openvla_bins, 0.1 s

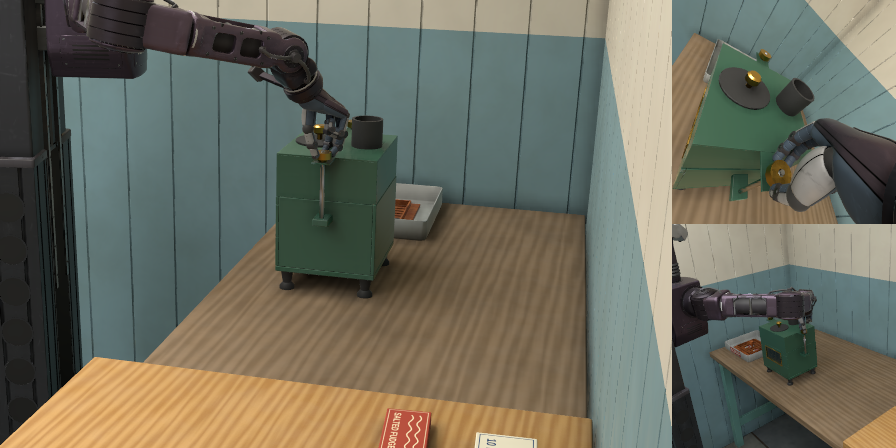R -24 -124 1756, -3 95 30, 74 -18 65, 21, tips 7 22 104, 21 55 105, 5 58 105, -9 34 48, -18 34 43. Base. Camera 683, 3 -95 -30

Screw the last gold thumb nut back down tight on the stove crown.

128 128 128 129 111 123 17 129 129 127 128 127 128 128 127 128 128 129 127 128 128 128 128 128 128
